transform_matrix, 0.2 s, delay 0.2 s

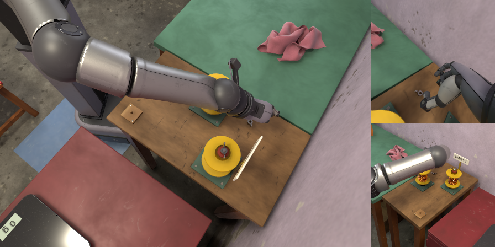R 629 -287 100, 8 37 -93, 98 -21 0, 29, tips 13 11 91, 13 68 91, 5 37 62, -8 34 55. Base. Camera 466 -582 703, -3 36 -93, 99 12 1
matrix: 0.200 0.977 0.077 0.629 0.906 -0.214 0.365 -0.287 0.373 -0.003 -0.928 0.100; gripper: 0.029; thumb: 0.013 0.011 0.091; index: 0.013 0.068 0.091; middle: 0.005 0.037 0.062; ring: -0.008 0.034 0.055
base: 0.000 0.000 0.000

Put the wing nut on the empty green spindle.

matrix: 0.198 0.977 0.082 0.630 0.905 -0.214 0.367 -0.288 0.376 0.002 -0.927 0.047; thumb: 0.013 0.010 0.090; index: 0.013 0.068 0.092
base: 0.000 0.000 0.001
